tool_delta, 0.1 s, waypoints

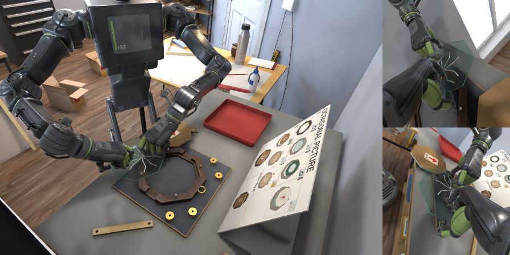R -217 571 479, 8 100 5, 88 -10 47, 26, tips 18 19 106, 16 75 108, 6 44 74, -10 41 66, -21 39 59. L -106 572 551, -7 100 -6, 78 10 62, 26, tips 18 -19 106, 16 -76 108, 6 -44 74, -10 -40 66, -22 -39 60. Base. Camera 632, 2 64 77, 100 -4 0

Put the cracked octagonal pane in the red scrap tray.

R502515500499500500486t500503497i500500500m500500500r500500500l500500500 L502501497502500501486t499496497i500500500m500500500r500500500l501500500 B500500500
